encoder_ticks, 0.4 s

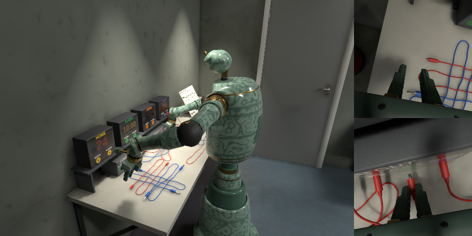R joints 59 37 -75 91 66 -82 80, 546 -200 50, 37 0 -93, 0 -100 0, 11. L joints 74 93 -92 108 89 -53 35, 412 509 137, 38 -1 -92, 0 -100 1, 25. Torso joints 352. Base. Camera -158 1192 753, 38 -86 -34, -92 -39 -2
2721,2473,1191,3088,2801,1115,2960,11,2894,3106,1001,3272,3066,1448,2441,25,352,0,0,2048

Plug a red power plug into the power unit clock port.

2722,2471,1191,3085,2791,1119,2959,0,2893,3106,1001,3272,3066,1448,2441,25,352,0,0,2048
